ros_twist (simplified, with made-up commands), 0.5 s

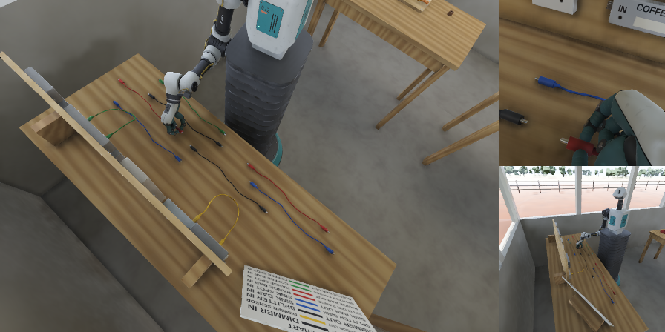R 415 -220 20, 11 45 -89, 97 -24 0, 1, tips 18 34 106, 18 57 108, 6 44 64, -10 41 57, -22 41 52. Base. Camera 826 226 1009, -38 -8 -92, -44 89 11

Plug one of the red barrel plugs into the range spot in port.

twist: {linear: {x: 0.041, y: -0.006, z: 0.201}, angular: {x: 0.17, y: -0.08, z: -0.17}}
gripper: {position: 0.000}
thumb: {thumb_x: 0.000, thumb_y: -0.004, thumb_z: 0.002}
index: {index_x: 0.000, index_y: 0.004, index_z: 0.002}
middle: {middle_x: 0.000, middle_y: 0.000, middle_z: 0.000}
ring: {ring_x: -0.002, ring_y: 0.004, ring_z: -0.002}
little: {little_x: 0.000, little_y: 0.000, little_z: 0.000}
cmd_vel: {linear: {x: 0.000, y: 0.000}, angular: {z: 0.000}}
